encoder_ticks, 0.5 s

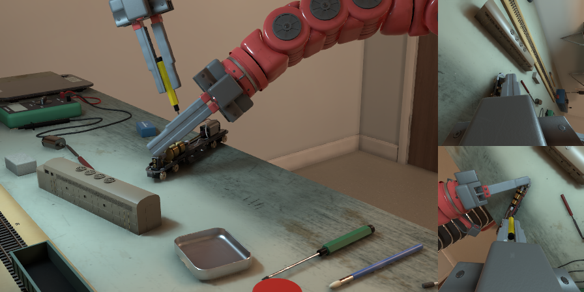R joints 63 25 -29 1 3 -32 -52, 591 -256 967, -15 28 -95, 72 -63 -30, 10. L joints -28 9 -10 15 -48 -13 110, 653 -186 899, 79 -22 -57, 44 -45 78, 0. Torso joints 828. Camera 991 447 1140, -54 -78 -32, -82 58 -3
2763,2332,1717,2060,2079,1684,1452,10,1726,2149,1937,2217,1505,1903,3295,0,828

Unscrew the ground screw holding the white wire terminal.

2766,2328,1715,2063,2067,1682,2200,1,1726,2150,1938,2214,1504,1904,3301,0,830
